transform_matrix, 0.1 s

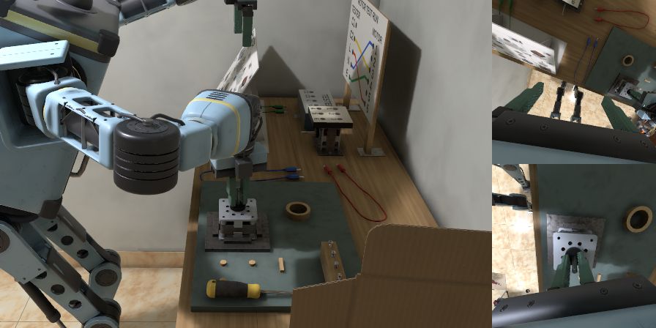R 416 -291 111, 1 1 -100, 99 15 1, 16. L 482 46 375, 0 0 -100, 0 -100 0, 110. Base. Camera 232 -1248 734, 18 86 -48, 98 -19 3
right matrix: -0.152 0.988 0.011 0.416 0.988 0.152 0.009 -0.291 0.007 0.012 -1.000 0.111; gripper: 0.016
left matrix: 1.000 0.000 0.002 0.482 0.000 -1.000 -0.001 0.046 0.002 0.001 -1.000 0.375; gripper: 0.110
base: 0.000 0.000 0.000

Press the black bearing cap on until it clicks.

right matrix: -0.151 0.988 0.010 0.416 0.988 0.151 0.009 -0.291 0.008 0.011 -1.000 0.104
